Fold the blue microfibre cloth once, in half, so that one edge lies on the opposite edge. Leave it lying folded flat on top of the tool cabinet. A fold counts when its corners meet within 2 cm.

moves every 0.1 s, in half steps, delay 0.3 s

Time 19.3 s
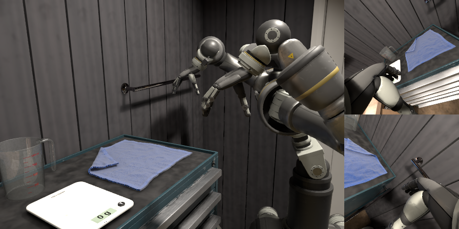C514 R512548547500600500403500524081t513490603i518589604m503590605r489590602l476588586e555515618 L532541423500600500597500476081t513510603i518411604m503410605r489410602l476412586e602555398

hold
L483508511500494500500t500497501i500503501m500504500r500504500l500503501e486504499
L460520526500486500500t500493501i500507501m500507500r500507500l500505503e467504497
L434530542500480500500t500490501i500510501m500510500r500510500l500507504e446502497
L420536550500474500500t500489500i500511500m500511500r500511500l500506503e440492498
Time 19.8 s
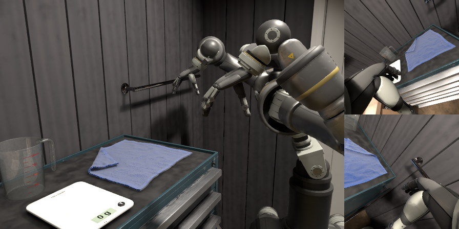C514 R512548547500600500403500524081t513490603i518589604m503590605r489590602l476588586e555515618 L531541423500600500597500477081t513510603i518411604m503411605r489410602l476412586e602555398

L414540555500470500500t500489500i500510500m500511500r500511500l500507503e433480502
L412542556499470498500t500489500i500510500m500511500r500511500l500507502e422484503
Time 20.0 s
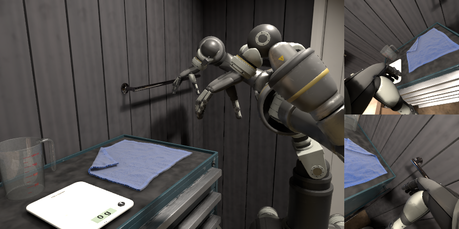C514 R512548547500600500403500524081t513490603i518589604m503590605r489590602l476588586e555515618 L526543426500600500599500483078t513506604i518416606m503415605r490415602l476415588e599555397

L412542556500470500500t500489500i500511500m500511500r500511500l500509502
L412540556500470500500t500494500i500502500m500501500r500505500l500508501
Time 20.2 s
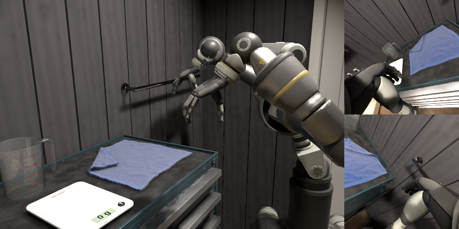C514 R512548546500600500403500524081t513490603i518589604m503590605r489590602l476588586e554515618 L517547432500600500600500493064t513499605i518423605m503422605r490422602l477420590e592555397

L412542556502470499500t501478496i500510499m500505499r500505500l500507500
L410542557500470500500t500499500i500502500m500502500r500501500l500502500
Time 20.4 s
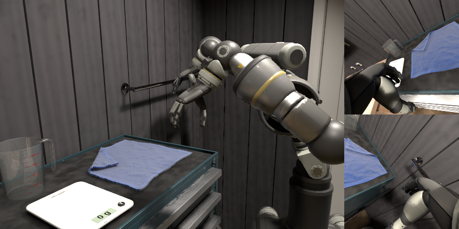C514 R512548547500600500403500524081t513490603i518589604m503590605r489590602l476588586e554515618 L507552438501600500600499504051t513493605i518429606m503429605r490429602l477424591e584553398

L412542556500470500500t500499500i500504500m500505500r500504500l500503500
L412542556500470500500t500498500i500504500m500502500l500503500e408468545
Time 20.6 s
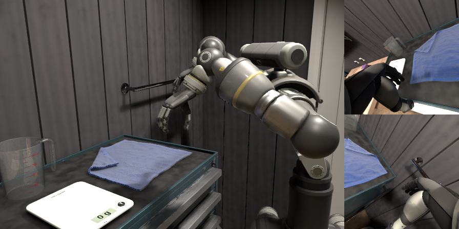C514 R512548546500600500403500524081t513490603i518589604m503590605r489590602l476588586e555515618 L498556444501600500599499516044t513488605i518432606m503431605r490433602l477430592e575550399

L412542556500470500500t500502500i500501500m500502500r500502500l500503500
L412540556501472502500
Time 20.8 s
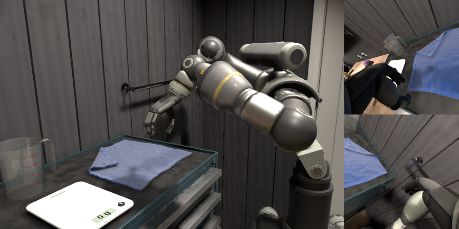C514 R512548547500600500403500524081t513490603i518589604m503590605r489590602l476588586e555515618 L488561450502600500596498527032t513480604i518437605m503434605r490434602l477432592e565547402

L414546555500474500500i500498500m500501500e419472564
L416548554500478500500
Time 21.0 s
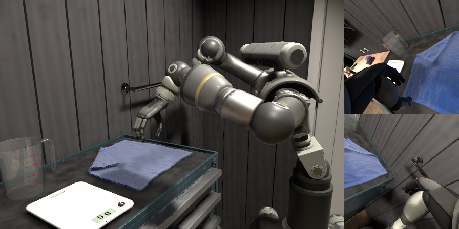C514 R512548546500600500403500524081t513490603i518589604m503590605r489590602l476588586e555515618 L478566456502600501593498537032t513481604i518438605m503435605r490436602l477434592e554544407

L419552553501486502500
L425562550e442494565
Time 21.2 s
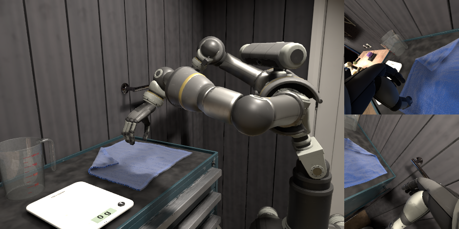C514 R512548547500600500403500524081t513490603i518589604m503590605r489590602l476588586e555515618 L469570462502600501588498547034t513483604i518438605m504436605r490436602l477435592e545541413

L437562539e453496560
L449558532e464498551
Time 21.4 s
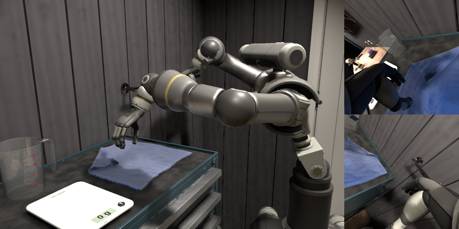C514 R512548547500600500403500524081t513490603i518589604m503590605r489590602l476588586e554515618 L459576468502600501585497553035t513484604i518437605m504436605r490436602l477435592e536538421

L468540522e476496536
L489518508500500500500e490498515
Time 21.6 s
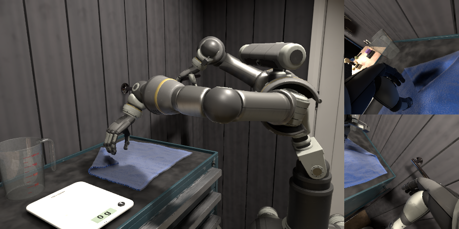C514 R512548546500600500403500524081t513490603i518589604m503590605r489590602l476588586e554515618 L451582473502600501584498554035t513484604i518437605m504436605r490436602l477435592e530537428

hold
hold
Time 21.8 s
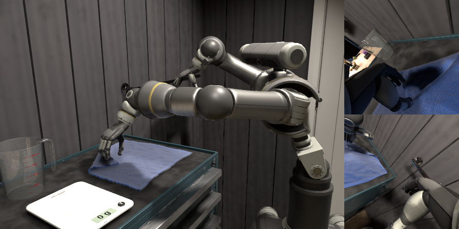C514 R512548546500600500403500524081t513490603i518589604m503590605r489590602l476588586e555515618 L447588476502600501584498554035t513484604i518437605m504436605r490436602l477435592e526537434

hold
L500500500
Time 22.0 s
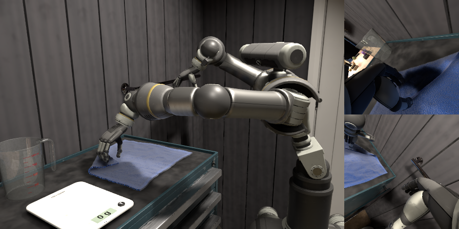C514 R512548547500600500403500524081t513490603i518589604m503590605r489590602l476588586e554515618 L446589477502600501584497554035t513484604i518437605m504436605r490436602l477435592e524536436

L500504500498500501500
L501510497
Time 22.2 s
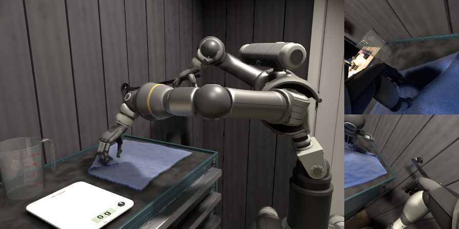C514 R512548547500600500403500524081t513490603i518589604m503590605r489590602l476588586e555515618 L446589477502600501584498554035t513484604i518437605m504436605r490436602l477435592e524537435

L504518498497498504500
L503518496
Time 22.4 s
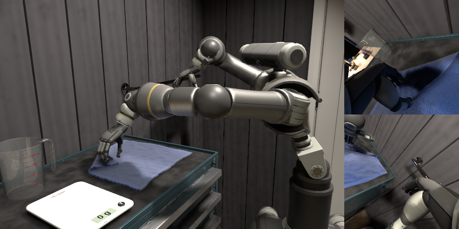C514 R512548547500600500403500524081t513490603i518589604m503590605r489590602l476588586e555515618 L446589476502600501584498554035t513484604i518437605m504436605r490436602l477435592e524537435

L502514499
L500508500
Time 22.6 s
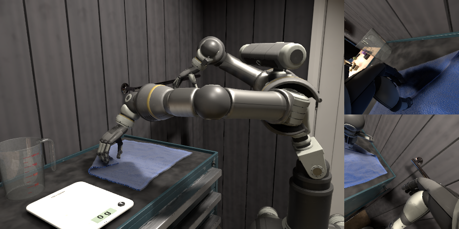C514 R512548547500600500403500524081t513490603i518589604m503590605r489590602l476588586e554515618 L446591476501600500584499554035t513484604i518437605m504436605r490436602l477435592e524537435

hold
hold
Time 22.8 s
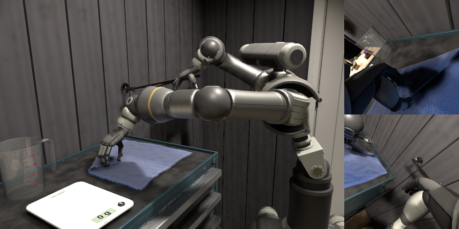C514 R512548547500600500403500524081t513490603i518589604m503590605r489590602l476588586e554515618 L446593476500600500583500555035t513484604i518437605m504436605r490436602l477435592e524538435

hold
L500502500
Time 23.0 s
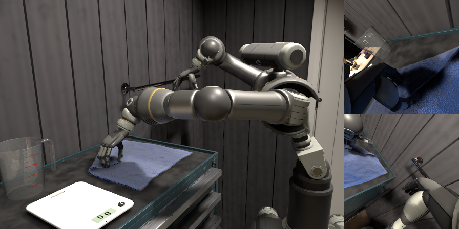C514 R512548547500600500403500524081t513490603i518589604m503590605r489590602l476588586e554515618 L446593476500600500583500555035t513484604i518437605m504436605r490436602l477435592e524538435

L500504500
hold
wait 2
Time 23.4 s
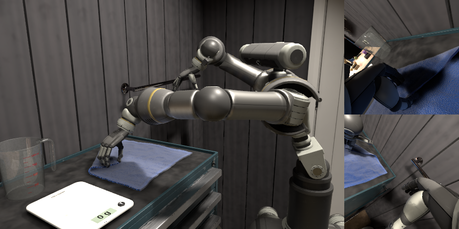C514 R512548547500600500403500524081t513490603i518589604m503590605r489590602l476588586e554515618 L446593476500600500583500555035t513484604i518437605m504436605r490436602l477435592e524538435

L497500499t500497500i500503500m500503500r500504500l500503500
L496500497t500496500i500505500m500504500r500505500l500505500
L494502497i500505500m500504500r500505500
L494502497t500497500i500505500m500504500r500505500l500505500
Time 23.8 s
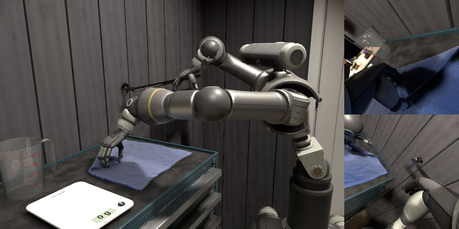C514 R512548547500600500403500524081t513490603i518589604m503590605r489590602l476588586e554515618 L446594476500600500583500555035t513484604i518437605m504436605r490436602l477435592e524538435

L494500497t500497500i500505500m500504500r500505500l500505500
L495500496i500505500m500504500r500505500l500505500
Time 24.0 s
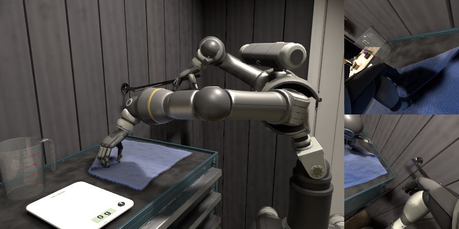C514 R512548547500600500403500524081t513490603i518589604m503590605r489590602l476588586e554515618 L446594476500600500584500555031t513482604i518439605m504439605r490439602l477437592e524538435

L495502496t500497500i500505500m500504500r500505500l500505500
L495502496t500497501i500505500m500504501r500505500l500505500
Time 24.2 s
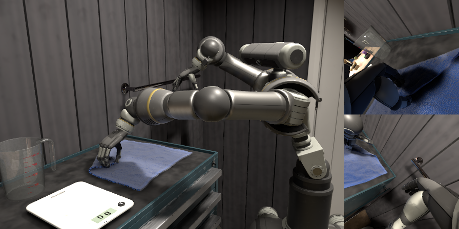C514 R512548547500600500403500524081t513490603i518589604m503590605r489590602l476588586e554515618 L445594475500600500583500555027t513481604i517442605m504441605r490442602l477440592e524538435

L494500497t500497501i500505500m500504501r500505500l500505500
L494500497t500496500i500505500m500504501r500505500l500505500
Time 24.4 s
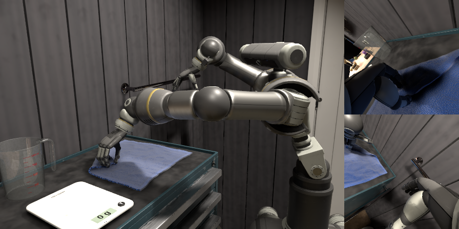C514 R512548547500600500403500524081t513490603i518589604m503590605r489590602l476588586e554515618 L445594475500600500584500555022t513479604i518445605m504444605r490445602l477443592e524538435

L494502497t500494500i500506500m500505500r500505500l500505500
Lt500493500i500506500m500505500r500505500l500505500
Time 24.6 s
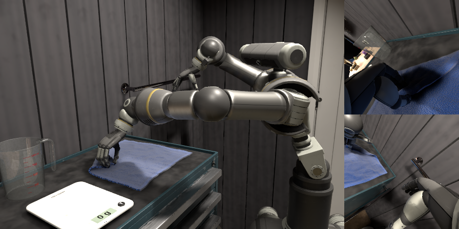C514 R512548547500600500403500524081t513490603i518589604m503590605r489590602l476588586e554515618 L444594474500600500584500555018t513478604i518448605m504447605r490448602l477446592e524538436

L496502497i500506500m500505500r500505500l500505500
L496498497500502500500t500493499i500507499m500505500r500506500l500505500
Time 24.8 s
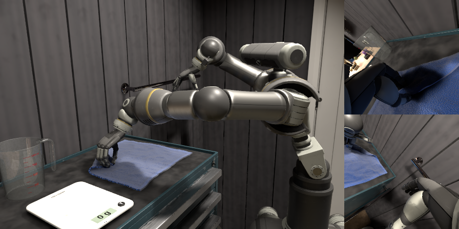C514 R512548547500600500403500524081t513490603i518589604m503590605r489590602l476588586e554515618 L443594474500600500583500555013t513476605i518451605m504450605r490451602l477449592e524538436

L496484493500510500500t499491499i500507498m500505500r500506500l500505500
L497466486500518500500t499494499m500505500l500505500
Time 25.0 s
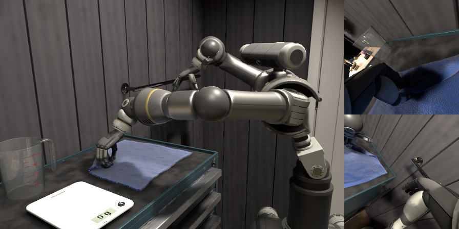C514 R512548547500600500403500524081t513490603i518589604m503590605r489590602l476588586e554515618 L443594474500600500583500555008t513473605i518454606m504452605r490454602l477452592e524538436

L501452477500526500500i500503499m500506499
L506446469500530500500t500490498i499505499m500502499
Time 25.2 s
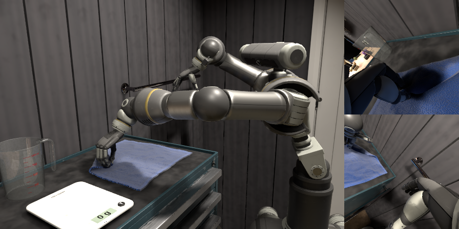C514 R512548547500600500403500524081t513490603i518589604m503590605r489590602l476588586e554515618 L443593474500600500584500554005t513473606i518456606m504455606r489457603l477455592e524538436

L511448465500532500500t500484495i499508497m500503498
L511456465500530500500t501478492i498511495m500504497
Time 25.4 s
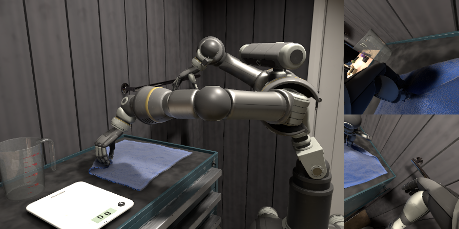C514 R512548547500600500403500524081t513490603i518589604m503590605r489590602l476588586e554515618 L442590472500600500587500549003t513472606i518457606m503457606r489460603l477458592e525537434

L507474478502518499500t501477491i499511495
L502490492t501477492
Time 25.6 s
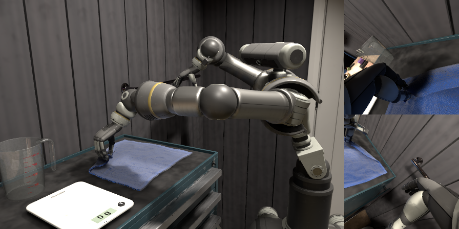C514 R512548547500600500403500524081t513490603i518589604m503590605r489590602l476588586e555515618 L443584469500600500592500539003t513473606i518456606m503458606r490461602l477460592e528536430

L500500500500500500500
hold
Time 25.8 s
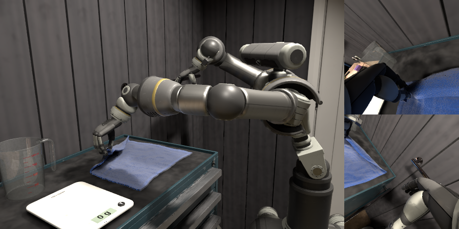C514 R512548547500600500403500524081t513490603i518589604m503590605r489590602l476588586e555515618 L444579465500600500596500528002t513472606i518458606m503458606r490461602l477460592e532535426

L500500500i496511496
hold
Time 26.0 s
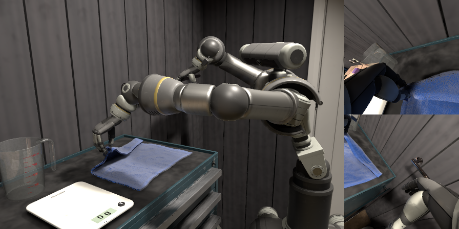C514 R512548547500600500403500524081t513490603i518589604m503590605r489590602l476588586e555515618 L445578464500600500597500526001t514471606i520457606m503458605r490461602l477460592e533535425

hold
Li497512495m501506497
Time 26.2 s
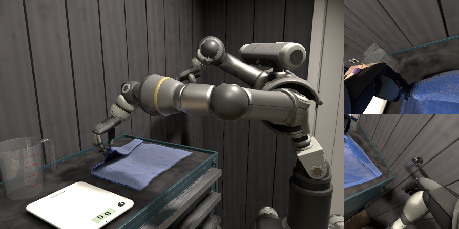C514 R512548546500600500403500524081t513490603i518589604m503590605r489590602l476588586e554515618 L444578464500600500597500526000t513469606i521457606m503457605r490461602l477460592e533535425

hold
hold
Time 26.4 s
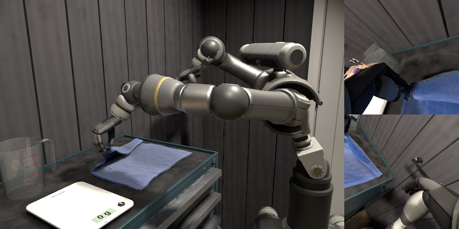C514 R512548546500600500403500524081t513490603i518589604m503590605r489590602l476588586e554515618 L444578464500600500597500526000t513470606i519457606m503458605r490461602l477460592e533535425

hold
hold
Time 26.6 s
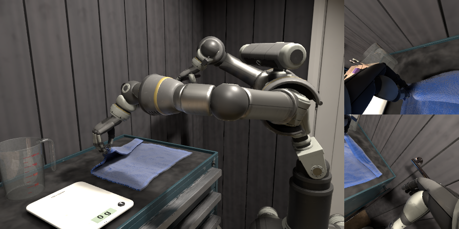C514 R512548547500600500403500524081t513490603i518589604m503590605r489590602l476588586e554515618 L444578464500600500597500526000t512470606i518457606m502458605r490461602l477460592e533535425

L509492486500514500500
L514482472500528500500
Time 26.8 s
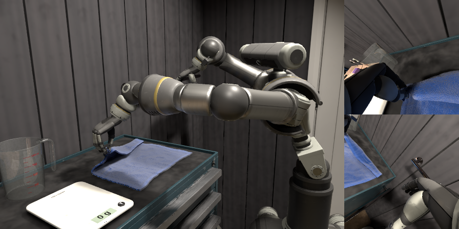C514 R512548547500600500403500524081t513490603i518589604m503590605r489590602l476588586e554515618 L444578464500600500597500526000t510470606i515456606m502457606r490461602l477460592e533535425

L519478463500534500500
L520482465500534500500e534516466
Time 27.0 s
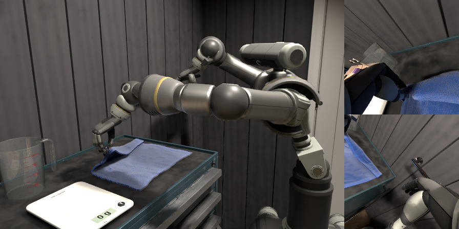C514 R512548547500600500403500524081t513490603i518589604m503590605r489590602l476588586e554515618 L444578464500600500597500526000t510470605i515456606m502457606r490461602l477460592e533535425

L520486466500534500500e532522467
L522490465500534500500e534514470
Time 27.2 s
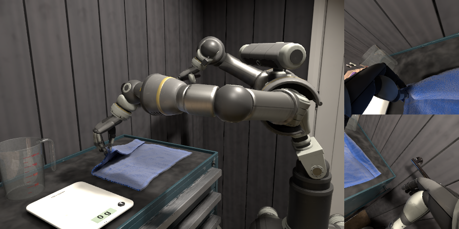C514 R512548547500600500403500524081t513490603i518589604m503590605r489590602l476588586e554515618 L446576461500600500599500516000t510470606i515456606m502457606r490461602l477460592e536535422

L527496465500534500500e534516470
L531498465500532500500e535518472
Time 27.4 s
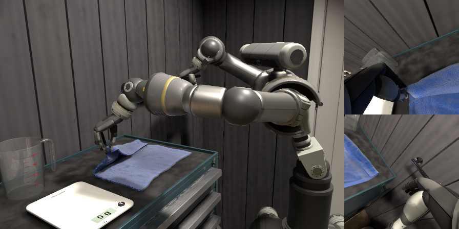C514 R512548547500600500403500524081t513490603i518589604m503590605r489590602l476588586e555515618 L448574457500600500600500503000t510470606i515456606m502457606r490461602l477460592e540537418

L533510464500532500500e538518473
L532514467502534499500e539514475
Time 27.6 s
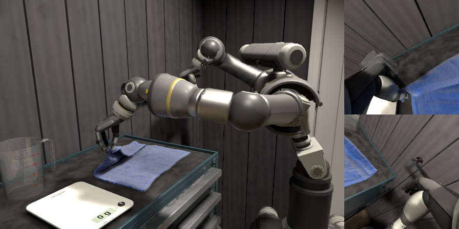C514 R512548547500600500403500524081t513490603i518589604m503590605r489590602l476588586e554515618 L450574454500600500600500490000t511470606i515456606m502457606r490461602l477460592e543539415

L537518467502534499500e533518478
L532520471500532500500
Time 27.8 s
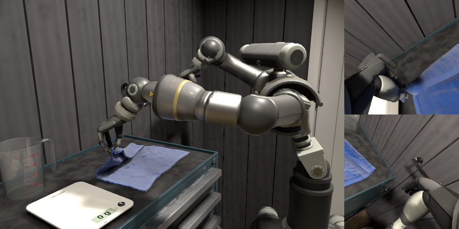C514 R512548547500600500403500524081t513490603i518589604m503590605r489590602l476588586e554515618 L454573450500600500598500478000t511470606i515456606m502457606r490461602l477460592e547541412

L518514483500520500500
hold
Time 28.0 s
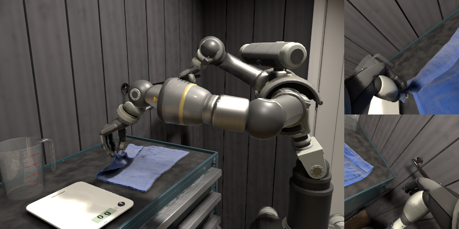C514 R512548546500600500403500524081t513490603i518589604m503590605r489590602l476588586e555515618 L458575446500600500594500466000t511470606i515456606m502457606r490461602l477460592e551542409

hold
hold
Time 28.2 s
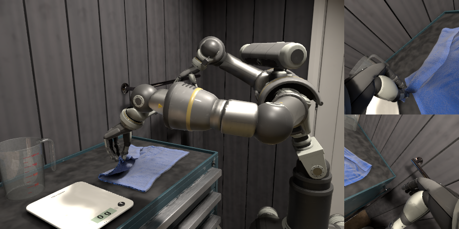C514 R512548547500600500403500524081t513490603i518589604m503590605r489590602l476588586e554515618 L461577443500600500589500455000t511470606i514455606m502458606r490461602l477460592e554544407

hold
hold
